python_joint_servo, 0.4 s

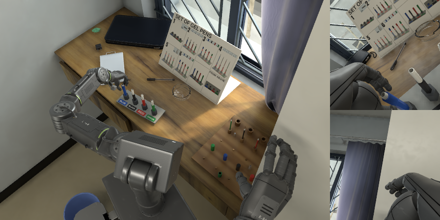R joints 54 143 14 123 -5 22 -154, 234 -120 1640, 53 74 -42, 65 -3 76, 81, tips 13 -10 103, 18 89 104, 3 90 105, -11 90 102, -24 88 86. L joints 105 123 -118 78 106 -37 -30, 221 720 991, 4 0 -100, -91 -41 -4, 24, tips 12 -21 105, 20 -57 106, 5 -57 105, -8 -34 55, -18 -33 50. Torso joints 842. Base. Camera 5 -276 2165, 22 53 -82, 87 -49 -8
right.servo_j([0.950, 2.501, 0.245, 2.148, -0.096, 0.376, -2.682])
right.gripper.move(0.081)
right.move_thumb(0.013, -0.010, 0.103)
right.move_index(0.018, 0.089, 0.104)
right.move_middle(0.003, 0.090, 0.105)
right.move_ring(-0.011, 0.090, 0.102)
right.move_little(-0.024, 0.088, 0.086)
left.servo_j([1.825, 2.139, -2.067, 1.356, 1.848, -0.642, -0.520])
left.gripper.move(0.024)
left.move_thumb(0.012, -0.021, 0.105)
left.move_index(0.020, -0.057, 0.106)
left.move_middle(0.005, -0.057, 0.105)
left.move_ring(-0.008, -0.034, 0.055)
left.move_little(-0.018, -0.033, 0.050)
torso.move(0.842)
base.move(0.000, 0.000, 0.000)

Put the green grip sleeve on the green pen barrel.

right.servo_j([0.951, 2.500, 0.244, 2.148, -0.096, 0.376, -2.682])
left.servo_j([1.789, 2.147, -2.012, 1.382, 1.835, -0.665, -0.493])
left.move_index(0.020, -0.057, 0.105)
